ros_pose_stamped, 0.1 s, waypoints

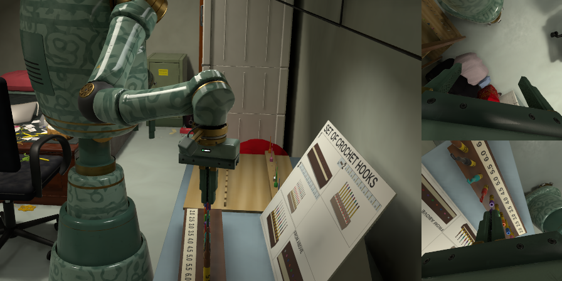R -55 -646 163, 1 0 -100, -60 80 0, 3. L 300 211 20, 0 0 -100, 0 100 0, 110. Base. Camera -597 -1326 566, 59 74 -31, 78 -62 2
right_pose: {position: {x: -0.0551, y: -0.6465, z: 0.1631}, orientation: {x: -0.318, y: 0.948, z: 0.001, w: 0.003}}
right_gripper: {position: 0.0031}
left_pose: {position: {x: 0.2997, y: 0.2105, z: 0.0198}, orientation: {x: 0.000, y: -1.000, z: 0.000, w: 0.000}}
left_gripper: {position: 0.1100}
base: {forward: 0.0000, left: 0.0000, turn_left: 0.000}

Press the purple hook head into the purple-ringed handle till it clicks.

right_pose: {position: {x: -0.0593, y: -0.6480, z: 0.1587}, orientation: {x: -0.319, y: 0.948, z: 0.000, w: 0.000}}
right_gripper: {position: 0.0000}
left_pose: {position: {x: 0.2994, y: 0.2105, z: 0.0191}, orientation: {x: 0.000, y: -1.000, z: 0.000, w: 0.001}}
base: {forward: 0.0001, left: 0.0000, turn_left: 0.001}
